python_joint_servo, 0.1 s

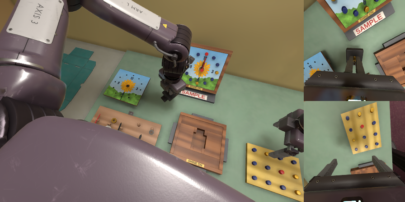R joints 110 55 -121 109 -72 6 52, 450 -271 143, 0 0 -100, -100 0 0, 110. L joints 107 31 -126 107 -60 -2 -42, 476 144 107, 15 3 -99, -42 -90 -9, 8. Torso joints 759. Base. Head 29 60. Camera 114 32 653, 44 25 -86, 49 -87 0
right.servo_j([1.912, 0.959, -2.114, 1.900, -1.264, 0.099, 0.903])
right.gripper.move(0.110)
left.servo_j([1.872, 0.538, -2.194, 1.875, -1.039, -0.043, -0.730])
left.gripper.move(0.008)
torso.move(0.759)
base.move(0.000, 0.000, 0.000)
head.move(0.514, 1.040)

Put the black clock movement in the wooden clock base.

right.servo_j([1.911, 0.958, -2.115, 1.898, -1.262, 0.097, 0.902])
left.servo_j([1.853, 0.495, -2.164, 1.893, -1.059, -0.062, -0.973])
left.gripper.move(0.000)
